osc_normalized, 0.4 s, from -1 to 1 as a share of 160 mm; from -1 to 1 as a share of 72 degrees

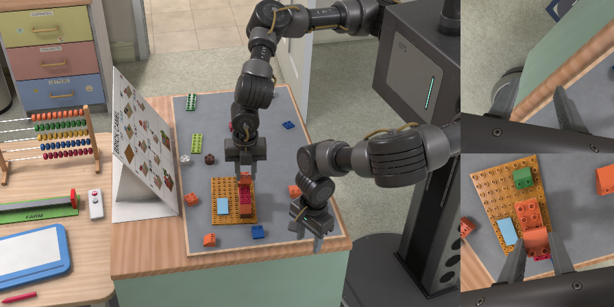R 580 -57 928, -1 0 -100, -95 32 1, 31. L 497 181 873, 0 0 -100, 34 -94 0, 48. Base. Camera 1001 1051 2035, -24 -72 -65, -94 34 -2

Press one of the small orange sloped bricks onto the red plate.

[0.037, 0.061, -0.017, -0.004, -0.004, 0.006, 0.99, 0.000, 0.000, 0.000, 0.000, 0.000, 0.000, 0.13, 0.000, 0.000, 0.000]
